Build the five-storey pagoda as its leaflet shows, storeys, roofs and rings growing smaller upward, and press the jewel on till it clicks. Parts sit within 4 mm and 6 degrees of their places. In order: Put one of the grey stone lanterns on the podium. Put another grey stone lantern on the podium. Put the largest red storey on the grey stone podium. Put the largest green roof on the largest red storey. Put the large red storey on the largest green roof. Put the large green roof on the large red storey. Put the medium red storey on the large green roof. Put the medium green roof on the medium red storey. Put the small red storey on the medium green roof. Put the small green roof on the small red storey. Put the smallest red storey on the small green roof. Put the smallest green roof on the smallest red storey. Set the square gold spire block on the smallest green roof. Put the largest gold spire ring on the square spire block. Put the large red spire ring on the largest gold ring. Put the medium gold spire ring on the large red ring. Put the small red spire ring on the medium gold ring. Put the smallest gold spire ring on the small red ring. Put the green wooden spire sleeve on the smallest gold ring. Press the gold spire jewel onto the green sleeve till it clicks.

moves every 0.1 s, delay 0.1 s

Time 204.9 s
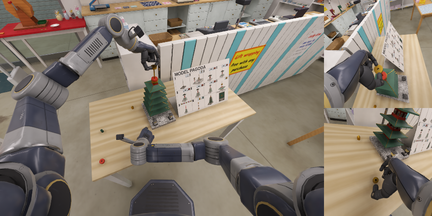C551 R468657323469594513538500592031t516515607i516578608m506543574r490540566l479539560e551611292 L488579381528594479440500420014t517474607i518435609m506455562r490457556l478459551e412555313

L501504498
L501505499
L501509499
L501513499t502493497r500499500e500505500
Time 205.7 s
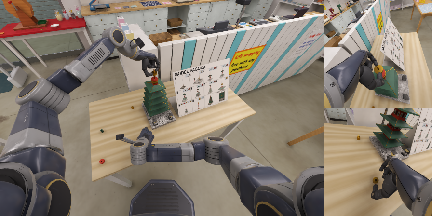C551 R468657323469594513538500592031t516515607i516578608m506543574r490540566l479539560e551611292 L488589381529593478439500420014t518474607i518435609m506455562r490457556l478459551e410561312

L501511499
L501506498
L501502498
hold
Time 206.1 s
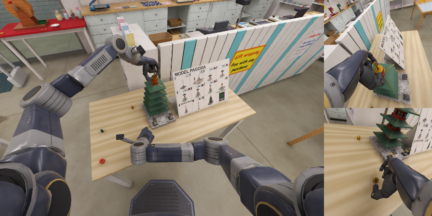C551 R468657323469594513538500592031t516515607i516578608m506543574r490540566l479539560e551611292 L488594381529593479440500420014t518474607i518435608m506455562r490457556l478459551e410563311

hold
Lt500496498i501506497
Lt499500500i500501500
Lt500502500i500499500
Lt500504500i500497500
Lt500504500i500496500
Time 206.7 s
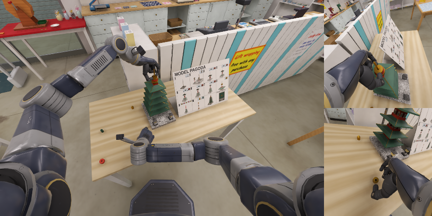C551 R468657323469594513538500592031t516515607i516578608m506543574r490540566l479539560e551611292 L488594381529593479440500420016t518475607i518434609m506455562r490457556l478459551e410563311

L501500499t499507500i499491499m500501503r500501502l500501502
Lt498508500i498488499m500501507r500500504l500501504
Lt498506500i498491499m500502508r500501504l500501503
Lm500501507r500503505l501501505
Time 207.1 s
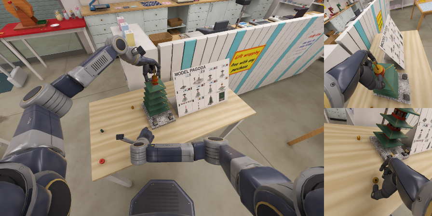C551 R468657323469594513538500592031t516515607i516578608m506543574r490540566l479539560e551611292 L488594381529593478440500420028t517483607i516424608m506456567r490457559l478460554e410563311

Lm500500505r500503504
L498496500r500501504l501501504
L495490503m500499502r500500502l500500502
L489486503500501500500r500500502
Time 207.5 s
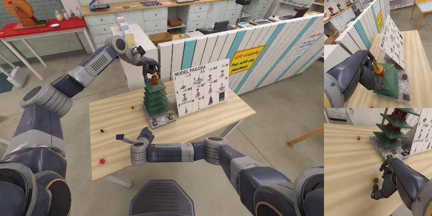C551 R468657323469594513538500592031t516515607i516578608m506543574r490540566l479539560e551611292 L488593381529593478440500420031t516485607i516421608m506457573r490460563l479461558e410563311

L483485500500502500500m500500501r500500502l500500501
L477491493500503500500
L471501483500505500500e480505487
L467511475500507500500e475510482
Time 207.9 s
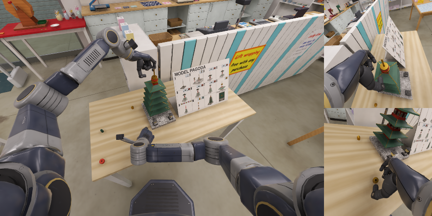C551 R468657323469594513538500592031t516515607i516578608m506543574r490540566l479539560e551611292 L479589380528593477437500423031t516485607i516421608m506456574r490460566l479461560e405562308

L465518470500509500500
L468523467500511500500
L471528467500512500500
L474532468500513500500
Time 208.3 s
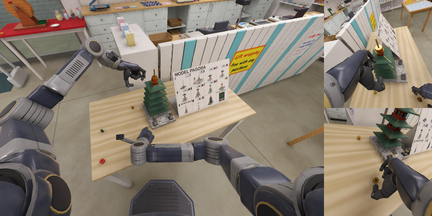C551 R468657323469594513538500593031t516515607i516578608m506543574r490540566l479539560e552611292 L464598367525593474426501433031t516485607i516421608m506456574r490460566l479461560e394572297

L477534468500514501500e489519479
L478534467499514501500e490517479
L479534466499515500500e492518479
L480533464500515500500e493518478
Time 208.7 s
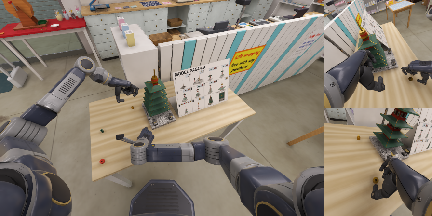C551 R468657323469594513538500592031t516515607i516578608m506543574r490540566l479539560e552611292 L453613353518593469414500449031t516485607i516421608m506456574r490460566l479461560e390581287

L480531463500515501500
L480529462500515501500
L479527460500515501500
L478526459500514501500e493510474
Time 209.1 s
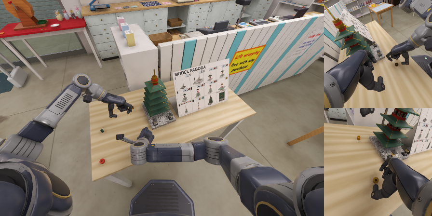C551 R468657323469594513538500592031t516515607i516578608m506543574r490540566l479539560e552611292 L443627337511594467404500470031t516485607i516421608m506456574r490460566l479461560e387588275

L478525459500514500500e494508473
L478524459500514500500e495508473
L478523459500513500500e496508472
L478523458500512501500e497507471
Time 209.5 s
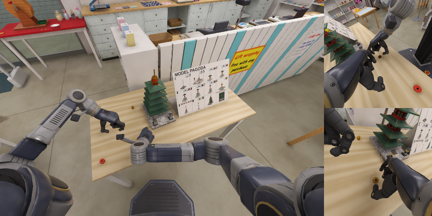C551 R468657323469594513538500592031t516515607i516578608m506543574r490540566l479539560e552611292 L433638319504594466400501491031t516485607i516421608m506456574r490460566l479461560e385592262

L478523458500511501500e498505470
L480522461500510500500e499504472
L482520466500508500500e499503475
L485518472500506501500
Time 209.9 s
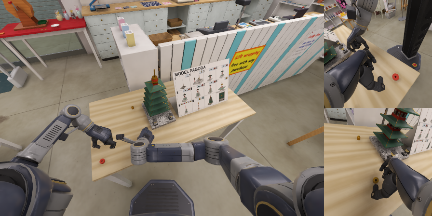C551 R468657323469594513538500592031t516515607i516578608m506543574r490540566l479539560e552611292 L423649302498594466400501507031t516485607i516421608m506456574r490460566l479461560e384594249

L489516479500504501500
L494513487500503500500
L498510494
L500506498
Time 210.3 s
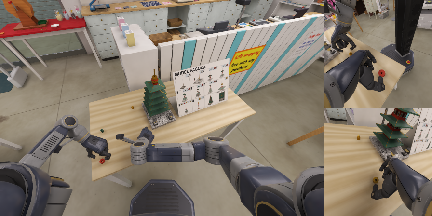C551 R468657323469594513538500592031t516515607i516578608m506543574r490540566l479539560e552611292 L419655294496594466401500513031t516485607i516421608m506456574r490460566l479461560e385595244

hold
L501500500
hold
hold
L500505498
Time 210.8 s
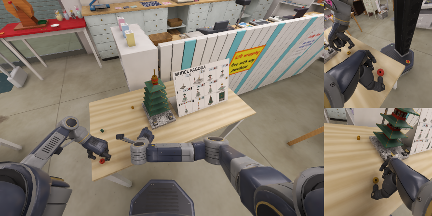C551 R468657323469594513538500592031t516515607i516578608m506543574r490540566l479539560e552611292 L418657294496594466401500513031t516485607i516421608m506456574r490460566l479461560e385595244

L500512497
L500514498
L500512499
L500509499
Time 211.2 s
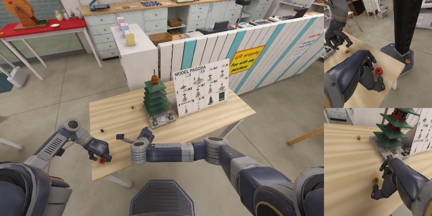C551 R468657323469594513538500592031t516515607i516578608m506543574r490540566l479539560e552611292 L418661293496594466401500513031t516485607i516421608m506456574r490460566l479461560e386597244

L501505499
L501502500
hold
hold
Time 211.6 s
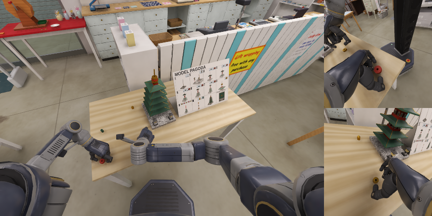C551 R468657323469594513538500592031t516515607i516578608m506543574r490540566l479539560e552611292 L418664293496594466401500513031t516485607i516421608m506456574r490460566l479461560e387598245

hold
Lt501492499i501509500
Lt501488499i501512500
Li501512500
Lt501492500i501511500
Li501505500
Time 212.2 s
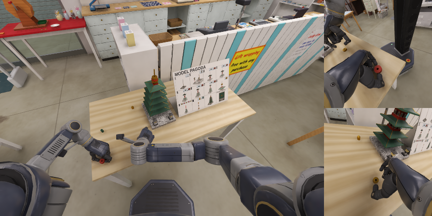C551 R468657323469594513538500592031t516515607i516578608m506543574r490540566l479539560e552611292 L418664293496594466401500513014t517474606i517433608m506456574r490460566l479461560e387598245

Lt501497500i501505500
Lt499507499i500502499
Lt499503498i501505497m500500497r500500497l500500498
Lt499498497i501508495l501500497
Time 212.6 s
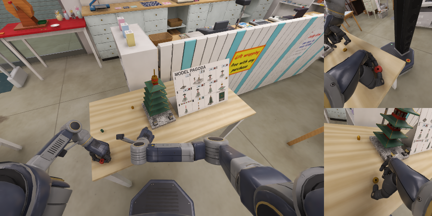C551 R468657323469594513538500592031t516515607i516578608m506543574r490540566l479539560e552611292 L418664293496594466401500513013t517475607i518437608m506457574r490460566l479461560e387598245

Lt501491498i502510496m500500497r500500497
L501497499m500500497r500500497l501499497
L501494499i502510497m500500497r500500497
L502487501t500494497i502511495m500500497l500500498
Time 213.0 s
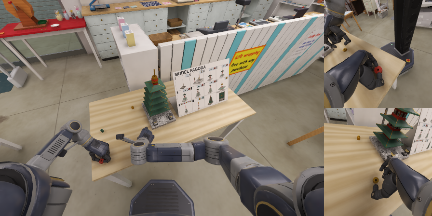C551 R468657323469594513538500592031t516515607i516578608m506543574r490540566l479539560e552611292 L418663293496594466401500513011t518473607i518438608m506456570r490460562l479460556e387598245

L505479505500499500500m500500497r500500497l500500498e495492505
L511474514500497500500m500500497l500500498
L517472524500495500500
L522471531500493500500t499495496m500500497r500499498l500499498
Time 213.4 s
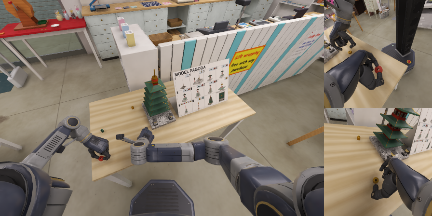C551 R468657323469594513538500592031t516515607i516578608m506543574r490540566l479539560e552611292 L420656297497594466401500511010t518472607i519438609m506456567r490460559l479460554e385596247

L524471534500492500500
L525471534500490500500e500493530
L525471534500489500500m500499499r499499499l500499499e500492529
L526471534500488500500e502493528
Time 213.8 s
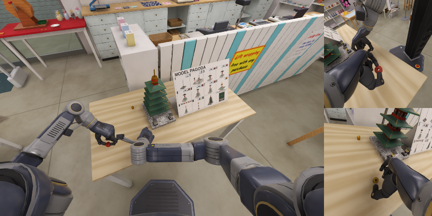C551 R468657323469594513538500592031t516515607i516578608m506543574r490540566l479539560e552611292 L432642313501594466400500496010t518472607i519438609m506456564r490459557l478459552e385593262

L527471534500488500500e503492528
L527470532500487500500i501511494m500499499r500499499e504491526
L526469531501487500500e504490525
L527467529501487500500e504488524
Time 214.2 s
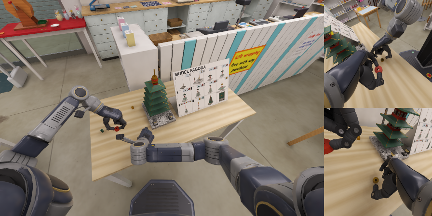C551 R468657323469594513538500592031t516515607i516578608m506543574r490540566l479539560e552611292 L443628329507594466403499477011t518472607i518438609m506455563r490458556l478458551e386589273

L528466527500486499500e505487524
L528464526500486499500e504485522
L527463524501486500500
L528463523501486500500
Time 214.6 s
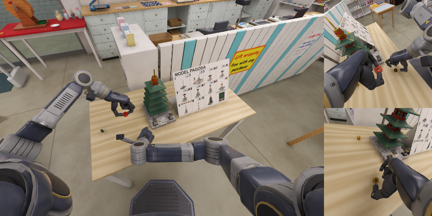C551 R468657323469594513538500592031t516515607i516578608m506543574r490540566l479539560e552611292 L455613341514594468409500458011t518472607i518438609m506455562r490458556l478458551e388582284

L528462522500486500500
L528462521500487500500e508476524
L528462521500488500500e509473524
L528463522500488500500e513473525
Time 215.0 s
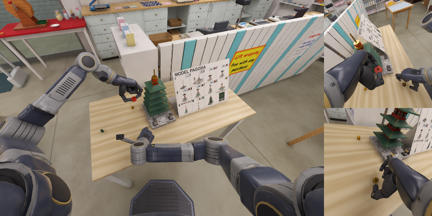C551 R468657323469594513538500592031t516515607i516578608m506543574r490540566l479539560e552611292 L468597351520594472420500441011t518472607i518438609m506455562r490458556l478458551e392571294

L528464525501488500500e517474525
L527467529501489500500e521475525
L525472533500490500500e525476525
L522479534500492500500e527480523
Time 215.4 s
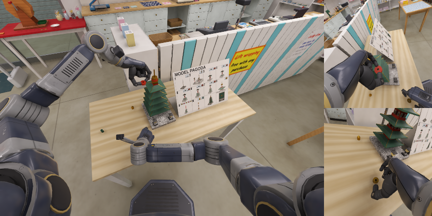C551 R468657323469594513538500592031t516515607i516578608m506543574r490540566l479539560e552611292 L479582364525594476431499428011t518472607i518438609m506455562r490458556l478458551e401560306

L519485532501493500500e526485519
L515491528501495500500e524490515
L511496522501496500500e519493511
L507501514e513498507
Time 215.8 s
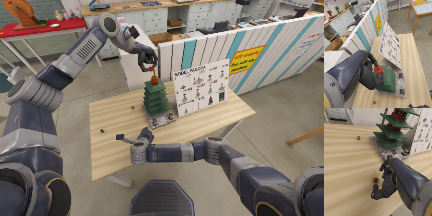C551 R468657323469594513538500592031t516515607i516578608m506543574r490540566l479539560e551612291 L487577378527594478438499422011t518472607i518438609m506455562r490458556l478458551e411555312

L504504506e506500503
L501504502e502501501
L500502500500499500500t498496496i502512493r500499500e502502501
hold
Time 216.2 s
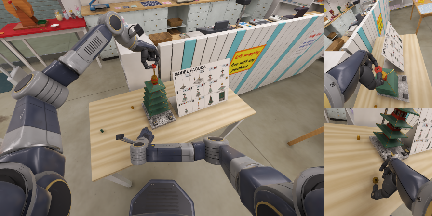C551 R468656323469594513538500592031t516515607i516578608m506543574r490540566l479539560e551611292 L488577381527594479439500421011t518472607i518438609m506455562r490458556l478458551e412554313

hold
L501500498
R501503499 L501500498
R502510499 L502502498499500500500
